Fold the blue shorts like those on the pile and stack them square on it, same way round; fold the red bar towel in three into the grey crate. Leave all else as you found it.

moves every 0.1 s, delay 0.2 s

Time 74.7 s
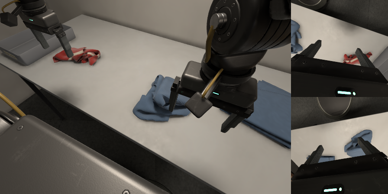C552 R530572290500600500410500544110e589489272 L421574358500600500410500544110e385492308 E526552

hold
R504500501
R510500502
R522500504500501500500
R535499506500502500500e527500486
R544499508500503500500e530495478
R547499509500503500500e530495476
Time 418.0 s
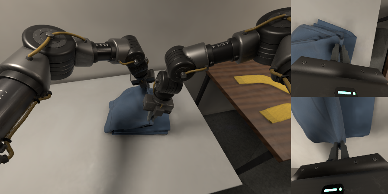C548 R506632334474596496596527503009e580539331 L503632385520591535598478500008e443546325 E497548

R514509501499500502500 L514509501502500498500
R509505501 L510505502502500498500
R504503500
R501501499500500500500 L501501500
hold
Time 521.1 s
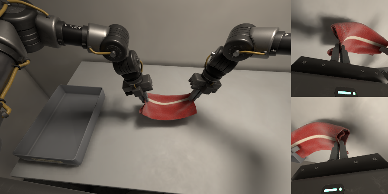C550 R552623350473596497596527505005e611535308 L501623347529596502595471504007e422537336 E508550

R508485521500488499500 L512483501500489501500
R507486521500488499500 L511486502499488501500
R507487521501489500500 L511488501499488501500
R507489521501489500500 L512489501500488502500
R506491521501489500500 L513490501500489502500
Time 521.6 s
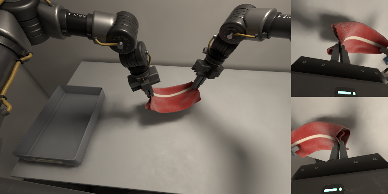C550 R556614362474596491593527525005e599528311 L507614348527596507593472525007e430531335 E508550

R505493520501488499500 L514492501499488501500
R505494520501488498500 L514494501499488501500
R505494520501488498500 L513495501499488502500
R504495518501489498500 L513495500500489502500
R503497514501492498500 L511497500500491501500
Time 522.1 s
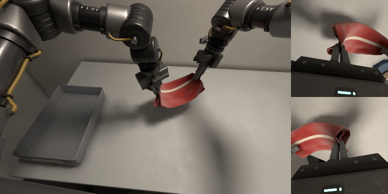C550 R559610372478597488586525544005e582528316 L514610348522597511586475544007e440528335 E508550

R502499509501495499500 L508498500500495500500
R501500504500497499500 L503499500500497500500
R501500501
hold
hold
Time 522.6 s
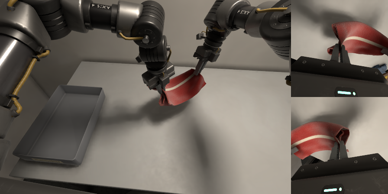C550 R560610377481597486582524552005e573530318 L517609348520597513582476552007e444527335 E508550

hold
hold
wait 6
B500500504
B500500513
B500500525
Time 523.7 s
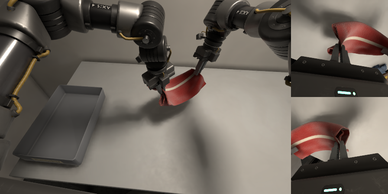C550 R560610377481597486582524552005e573530318 L517609348520597513582476552007e444527335 E508550

R497499500 L498500500 B500500536
R497499501500499500500 B500500545
R497499501 L497500500 B500500553
R499500500 B500500561
R499500499 B500500568
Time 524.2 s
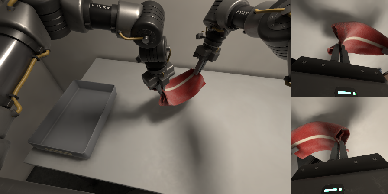C550 R560609377481597486582524552005e575530316 L517609348520597513582476552007e446527336 E508550

B500500574
B500500579
R498499500 B500500582
B500500582
B500500583
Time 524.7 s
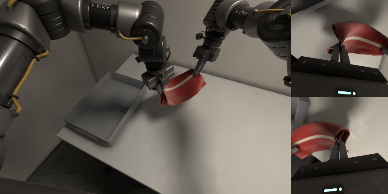C550 R559609377481597486582524552005e573530318 L516609348520597513582476552007e444527334 E508550

L499499499 B500500581
B500500578
B500500575
B500500569
R501500499 L501500500 B500500562
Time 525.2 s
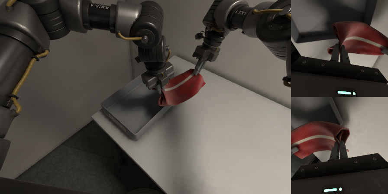C550 R559609377481597486582524552005e575531316 L516609348520597513582476552007e447527336 E508550

B500500554
B500500545
R502499500 L502499499 B500500536
B500500525
R502500499 B500500515
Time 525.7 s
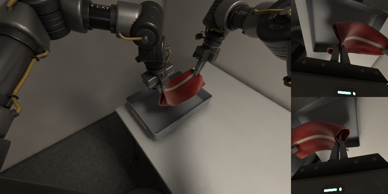C550 R559610377481597486582524552005e574530317 L516609349520597513582476552007e445528335 E508550

R502500499 L502500499
hold
hold
hold
hold
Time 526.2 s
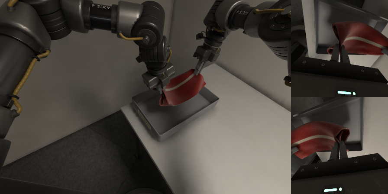C550 R560610377481597486582524552005e573530318 L517609348520597513582476552007e444527335 E508550

hold
hold
hold
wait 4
R500502500 L500502500
R500506499 L500506500
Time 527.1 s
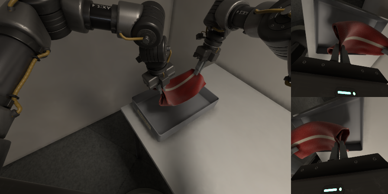C550 R560609377481597486582524552005e573530318 L517609348520597513582476552007e444527335 E508550

R500512499 L499512500
R499516499501501500500 L498516500
R499519499 L498519500499501501500
R499519500501501499500 L498520500
R500520499 L499520500
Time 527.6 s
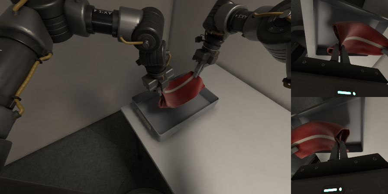C550 R559615376481597487582523552005e575533318 L516615348520597513582476552007e444532336 E508550

R500520500501500499500 L499520499500500501500
R500520500502500499500 L498520499499500502500
R500520500e500516501 L499520499
R501520500501500498500e497516502 L499520500499499501500
R500520500501500498500e497516502 L499521500499500501500
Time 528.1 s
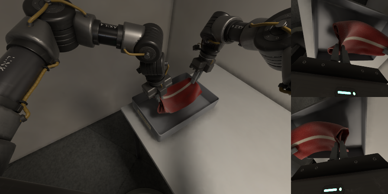C550 R560625376482598489583521551005e576540319 L516625348518598511583479551007e446539337 E508550

R500519500502500498500 L499520500499500502500
R500520500502500498500 L499520499499500502500
R501520500502500497500e496518501 L500520499499500503500
R501521501501500497500e493517501 L499520499498500503500
R502521501501500497500e495515501 L498520498498500503500
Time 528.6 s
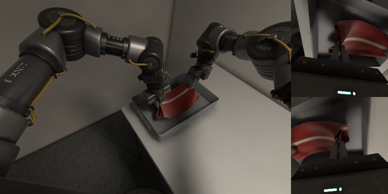C550 R560636377485599491584517552005e575548320 L515636348515598509584482551007e449546337 E508550

R503520502502500497500e497514500 L497520498498499503500
R503518502503500497500 L497519498
R503518501 L497518498499500502500
R502514501501500498500 L497514498499500502500
R501509501 L498508499
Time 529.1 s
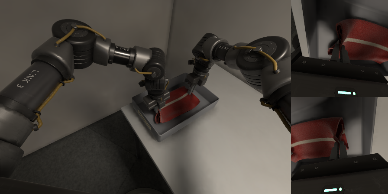C550 R561645377490599494585512552005e573554320 L515645348511599507584488552007e452551337 E508550

L499504499
hold
hold
hold
hold
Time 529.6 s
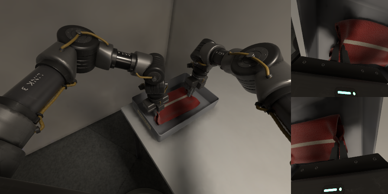C550 R561649378491599494585510552005e572557320 L514649347509599506585489552007e453554337 E508550

R501501501500500500510 L500500500500500500505
L500500500500500500508
L499500500
R501500501500500500507 L499501499499500500508
R502500501 L499501499
hold
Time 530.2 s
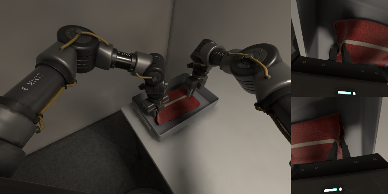C550 R562650378491599494585510552021e572558320 L513649347509599506585489552021e453554337 E508550

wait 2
R500500500
hold
Re496506500
R500500500e493510499
Re489513499
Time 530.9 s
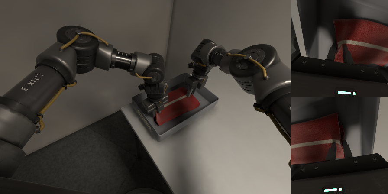C550 R562650378491599494585510552022e571559320 L513650347509599505585490552023e453554337 E508550

R500500500e488512498 L499500500
R502500501 L497500498
R505500502501500499500 L495500497500500501500
R508499505 L492499494500500502500
R511497506501500498500 L489497493499500502500
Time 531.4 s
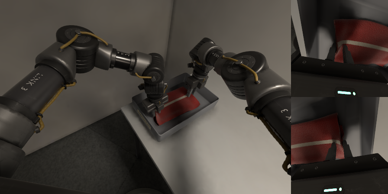C550 R563649379491599494585510552022e567563320 L513649347509599505585490552023e452554337 E508550

R510494506501500498500 L489493493499500502500
R506489505 L492489495
R504486503 L496486497
R503484501 L498484499e499486499
R501483500 L500483499e501484499
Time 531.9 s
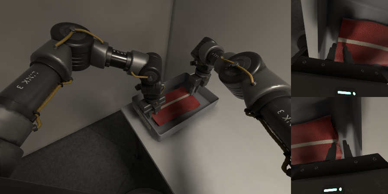C550 R567646381494600496585507552022e567562320 L508646344506600504585492552023e449551337 E508550

R500482500 L500482499
R500483500 L499483499
R501482500 L499483500
R501483500 L499483500
R502483500 L499483499
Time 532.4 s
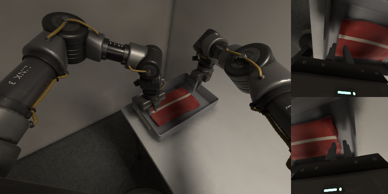C550 R567639382494600496585507552022e568556321 L508639343506600504585492552023e448545337 E508550

R501483500499499501500 L499483499500500499500
R501483500499500502500 L499483499
R500483501499500502500 L499484499501500499500
R500484500498500503500 L499483500501500499500
R501483500498500503500 L500484499501500498500
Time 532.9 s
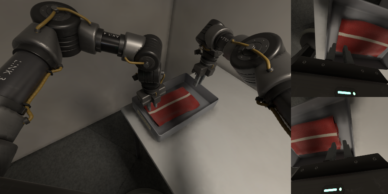C550 R568630382492600495585509552022e569550321 L507630343507600505585491552023e446539337 E508550

R501484500498500503500 L499484499501500498500
R500484500498500503500 L499484499502500498500
R499485499499500503500 L500485500501500498500
R500489499499500503500e511485498 L500489500501500498500
R501493499e514483497 L500493500
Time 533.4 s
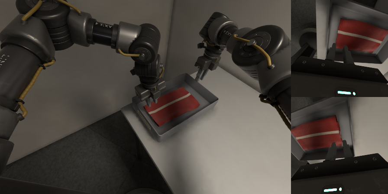C550 R568623382487599492584515552022e569547321 L507622343510599507585488552023e442535336 E508550

Re510488498
hold
hold
R499500500
hold
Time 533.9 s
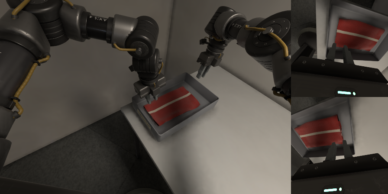C550 R568618382485598491584517552022e573540320 L507618343512599508584486552023e441532336 E508550

hold
R502497497501503500506 L496496501501502500505
R504493492503505499521 L491492502502505501521
R506487484505508498500 L484486503503508501500e485485497
R507481477507510498527 L479481503504510502522e481479495
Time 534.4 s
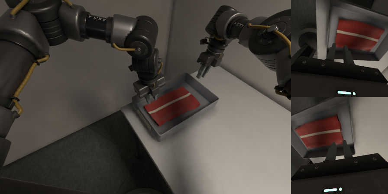C550 R569618380485599493586516549033e577537318 L505617343512599509586486549038e439531335 E508550

R508476472509513498500 L474478503505512502500
R509475468510514498520 L469477502505513503519
R509477464508514498500 L465479501505513503500e470477490
R508480461506513498511 L463481500504513503511e469477488
R509482459504513498500 L462482498504513504500
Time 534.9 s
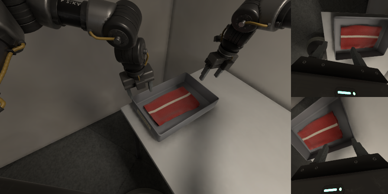C550 R573608368489599510594507533077e604526309 L493608345510598514594486531077e429523334 E508550

R510484457502513498508 L461484496503512504508
R510486455501513498500e524484474 L460485494503512504500e467480483
R511488453501513498508e521481473 L458486492503512504508e466478479
R510488452501512498500e519480471 L456486490503511505500e464481479
R511489450500511499507e516478470 L454488487502511505507e461491479
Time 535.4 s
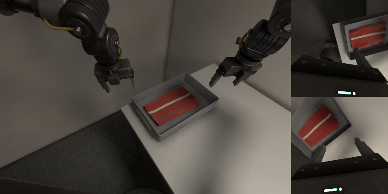C550 R578599347496598519599502510099e622519294 L474600343508598518599490509099e413513326 E508550

R511490450500511499500e515480471 L453490487501510505500e459495478
R510493450499511499500e515486473 L453492486501509505500e459498477
R508495459499508499500 L463494488501507504500e468496479
R506498471498505499500 L474496491500505503500e480492481
R504500484 L487498495500503502500e491491488
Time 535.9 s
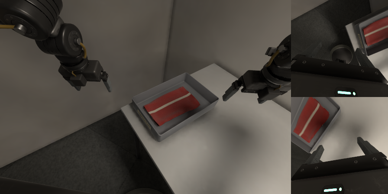C550 R584594321502598522599501489108e633509277 L449594336503598521599499490108e390508313 E508550

R502501494499501500500 L495500499e497495495
Le500497499
hold
hold
L500499499
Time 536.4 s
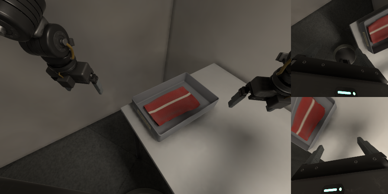C550 R585593317503598521599500487108e634509275 L445593334502598521599500487108e387505309 E508550

hold
hold
hold
hold
hold
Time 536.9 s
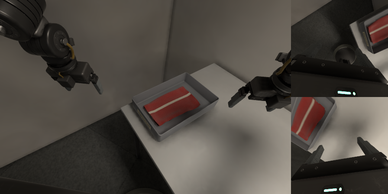C550 R585593317503598520599500487108e634509275 L446593334502598521599500487108e388505309 E508550

hold
hold
hold
hold
hold
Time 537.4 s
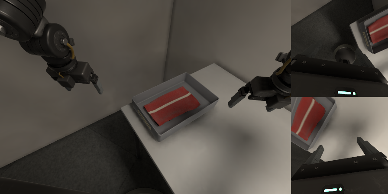C550 R585593317503598520599500487108e634509275 L446593334502598521599500487108e388505309 E508550

done
